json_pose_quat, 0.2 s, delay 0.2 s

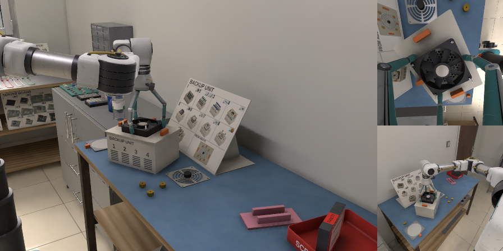R 550 -138 967, 0 1 -100, -85 53 1, 136, tips 0 -75 199, 63 36 200, -65 38 199. Base. Camera -37 -1368 1463, 51 79 -35, 84 -54 1
{"arm": {"position": [0.550, -0.138, 0.967], "rotation": [0.001, 0.483, -0.876, -0.004], "gripper": 0.136, "thumb": [0.000, -0.075, 0.199], "index": [0.063, 0.036, 0.200], "middle": [-0.065, 0.038, 0.199]}, "base": [0.000, 0.000, 0.000]}

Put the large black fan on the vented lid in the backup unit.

{"arm": {"position": [0.550, -0.138, 0.980], "gripper": 0.150, "thumb": [0.000, -0.084, 0.199], "index": [0.071, 0.041, 0.200], "middle": [-0.073, 0.042, 0.199]}}
